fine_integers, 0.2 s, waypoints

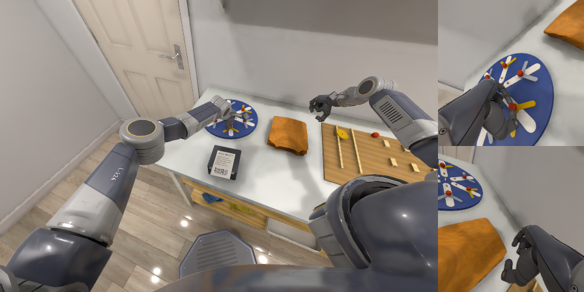R 518 -552 125, 1 2 -100, 100 -6 1, 18, tips 17 24 106, 17 70 108, 6 43 74, -10 40 66, -22 39 59. L 632 -189 20, 0 0 -100, -83 56 0, 5, tips 17 -32 108, 19 -59 109, 7 -45 63, -10 -43 56, -22 -42 51. Base. Head -12 53. Camera 106 -18 582, 59 -12 -80, -21 -98 0
51787,-55185,12523,-22799,-21490,-402,1771,1706,2395,10639,1684,6983,10800,638,4349,7418,-976,4039,6604,-2154,3879,5931,63184,-18908,2021,14801,-27699,-8,514,1704,-3174,10761,1905,-5891,10903,669,-4485,6269,-995,-4322,5573,-2206,-4216,5061,0,0,0,-2101,9262

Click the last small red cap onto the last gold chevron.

50542,-59350,10999,-23835,-20038,-1043,1742,1697,2392,10597,1679,6977,10803,640,4366,7359,-978,4044,6611,-2134,3873,5931,63166,-18909,2011,14805,-27691,-34,1006,1704,-2774,10861,1905,-6291,10903,667,-4487,6259,-1005,-4340,5555,-2169,-4219,5053,-5,3,1,-2095,9262
